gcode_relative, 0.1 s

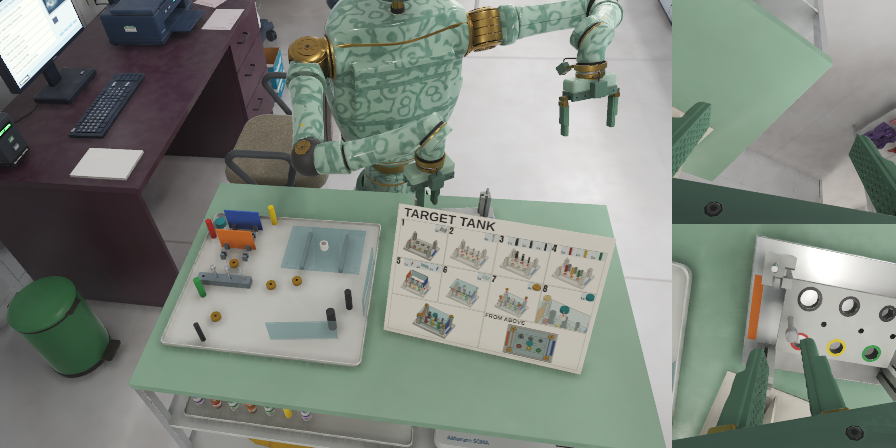R 465 -37 128, 0 0 -100, -16 99 0, 27. L 428 379 231, 38 0 -92, 0 100 0, 110. Base. Camera 1342 -380 1056, -68 9 -73, 21 97 -8

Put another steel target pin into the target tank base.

T1 G91 G1 X0.5 Y-17.3 Z2.0 A0.0 B-0.1 C0.4 S26.7
